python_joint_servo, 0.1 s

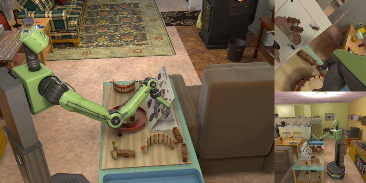R joints 43 30 81 -108 13, 560 -444 203, -35 -10 -93, 77 -59 -22, 29, tips 15 16 124, 15 77 125, 7 44 74, -10 40 66. Torso joints 724. Base. Camera -410 -1348 1292, 54 62 -57, 75 -66 -1
arm.servo_j([0.752, 0.517, 1.414, -1.893, 0.219])
arm.gripper.move(0.029)
arm.move_thumb(0.015, 0.016, 0.124)
arm.move_index(0.015, 0.077, 0.125)
arm.move_middle(0.007, 0.044, 0.074)
arm.move_ring(-0.010, 0.040, 0.066)
torso.move(0.724)
base.move(0.000, 0.000, 0.000)

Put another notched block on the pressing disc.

arm.servo_j([0.759, 0.519, 1.414, -1.898, 0.215])
arm.gripper.move(0.030)
arm.move_index(0.014, 0.077, 0.125)
arm.move_ring(-0.010, 0.041, 0.065)
torso.move(0.700)
